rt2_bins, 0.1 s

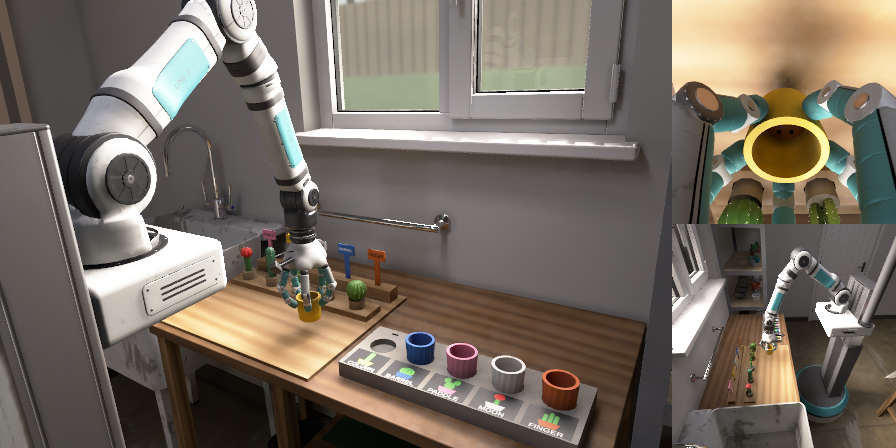R 524 51 860, 0 0 -100, 82 58 0, 51, tips 0 -32 146, 32 -10 146, 20 28 147, -21 28 147, -31 -10 146. Base. Camera -286 -651 1383, 76 57 -31, 58 -81 -7

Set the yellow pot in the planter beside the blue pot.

0 127 111 130 128 128 128 196 128 128 128 128 128 128 128 128 128 128 128 128 128 128 128 128 128 128
